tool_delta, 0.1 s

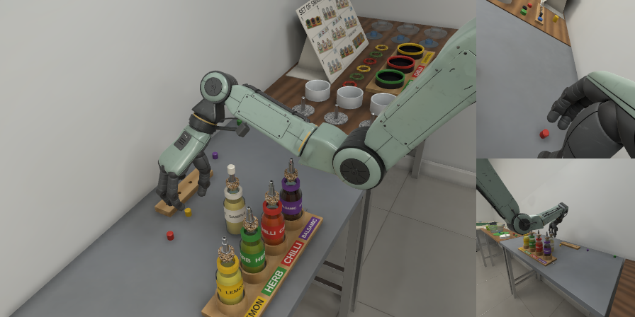R -158 690 804, 0 100 -1, -82 0 -58, 43, tips 19 25 148, 31 87 150, 8 87 150, -13 48 80. Base. Camera 810, -4 59 81, 100 6 0

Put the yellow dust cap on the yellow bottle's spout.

R469493519500499489495t500503500i500499500m500499500r500500498 B500500500
